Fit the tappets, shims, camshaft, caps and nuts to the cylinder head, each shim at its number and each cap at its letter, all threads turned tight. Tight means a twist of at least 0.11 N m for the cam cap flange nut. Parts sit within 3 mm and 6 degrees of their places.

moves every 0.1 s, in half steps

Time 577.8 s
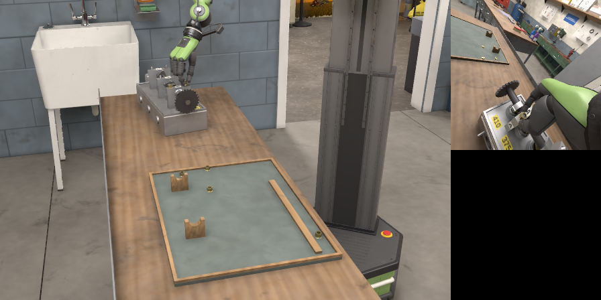C526 R463635669499600499439498420008t512530624i520562626m507545569r489542562e487528731

Rt492507500i508494500
Rt499507500i502493499
Rt505509499i497492498
Rt507509499i494491498
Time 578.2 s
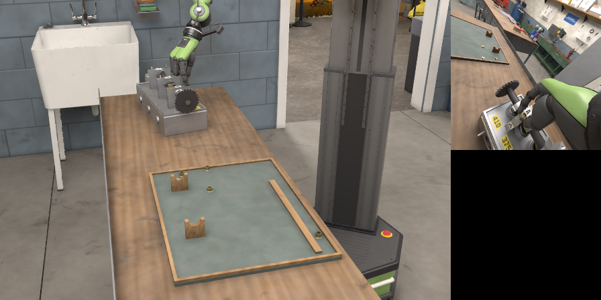C526 R463635669499600499439498420000t505537624i527555625m507545569r489542562e487528731

Rt507505499i496494498
Rt507504499i497495498
Rt508504499i497495498
hold
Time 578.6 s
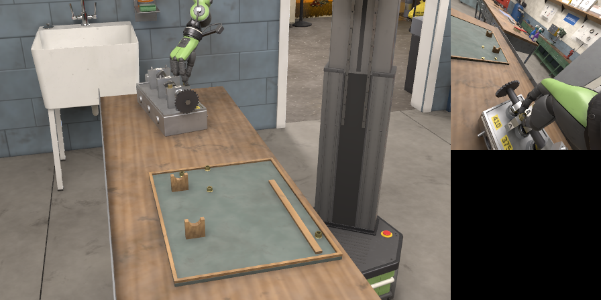C526 R463635669499600499440498420000t507537624i523554625m507545569r489542562e487528731

Rt508506498i496495497
Rt509506498i496494497
Rt509507497i496493497
hold
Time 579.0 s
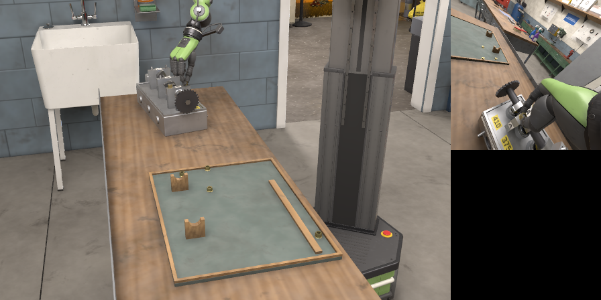C526 R463635669499600499440498420001t512535624i518558626m507545569r489542562e487528731

Rt507508497
Rt503499500i498501500
Rt503496500i499503500
Rt501495500i499504500
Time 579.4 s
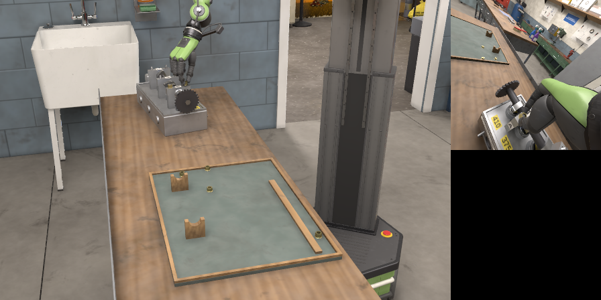C526 R463635669499600499440498420004t515534624i516559626m507545569r489542562e487528731

Rt497497500i503503500
Rt492500500i508500500
Rt488504500i510496500
Rt489506500i509494500
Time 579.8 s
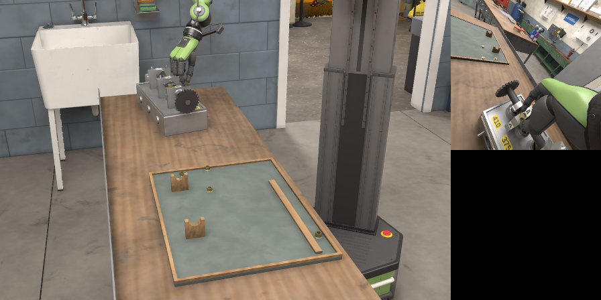C526 R463635669499600499439498420008t511531624i521562626m507545569r489542562e487528731

Rt496507500i504494499
Rt503508499i499492498
Rt507509498i495491497
Rt508506499
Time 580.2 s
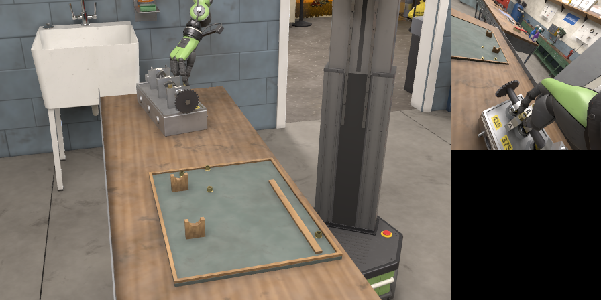C526 R463635669499600499439498420000t506539624i526553625m507545569r489542562e487528731

Ri496495499
Rt507504499i497495498
Rt508505499i497495498
Rt508505498i496495497
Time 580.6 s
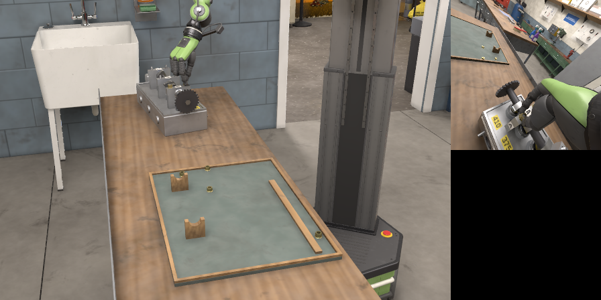C526 R464635669499600499440498420000t508537624i523555626m507545569r489542562e487528731

Rt509506498i496494497
Ri496493497
Rt508507497
Rt507508497
